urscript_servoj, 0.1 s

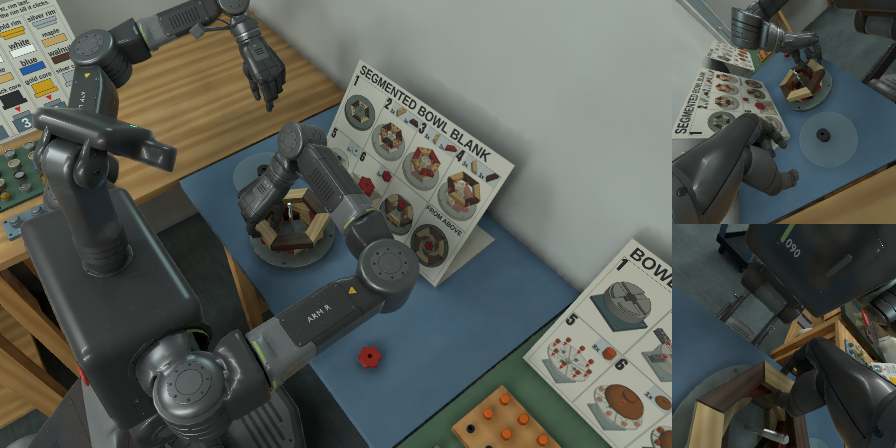R joints 96 4 -82 89 125 -93 -92, 320 83 76, 2 11 -99, -100 3 -2, 11, tips 15 29 124, 15 64 125, 6 45 62, -10 43 56, -22 42 51. L joints 119 61 -101 76 133 -91 -72, 486 343 163, 0 1 -100, 1 100 1, 22, tips 15 -21 124, 15 -73 125, 7 -44 74, -10 -40 66, -21 -39 59. Torso joints 212. Base. Camera 59 -530 931, 36 50 -79, 80 -59 -1
servoj([1.6772, 0.0711, -1.4318, 1.5590, 2.1865, -1.6214, -1.6013]) # right
rq_move(226) # right
set_thumb([0.015, 0.029, 0.124]) # right
set_index([0.015, 0.064, 0.125]) # right
set_middle([0.006, 0.045, 0.062]) # right
set_ring([-0.010, 0.043, 0.056]) # right
set_little([-0.022, 0.042, 0.051]) # right
servoj([2.0853, 1.0655, -1.7617, 1.3286, 2.3298, -1.5813, -1.2561]) # left
rq_move(197) # left
set_thumb([0.015, -0.021, 0.124]) # left
set_index([0.015, -0.073, 0.125]) # left
set_middle([0.007, -0.044, 0.074]) # left
set_ring([-0.010, -0.040, 0.066]) # left
set_little([-0.021, -0.039, 0.059]) # left
set_torso([0.212])
set_base([0.000, 0.000, 0.0000])

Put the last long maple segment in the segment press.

servoj([1.6731, 0.0709, -1.4342, 1.5579, 2.1824, -1.6200, -1.6047]) # right
rq_move(255) # right
set_thumb([0.016, 0.043, 0.120]) # right
set_index([0.017, 0.050, 0.121]) # right
set_ring([-0.010, 0.043, 0.055]) # right
rq_move(198) # left
set_thumb([0.015, -0.022, 0.125]) # left
set_index([0.015, -0.072, 0.125]) # left
set_middle([0.006, -0.044, 0.074]) # left
set_base([0.000, 0.000, -0.0001])
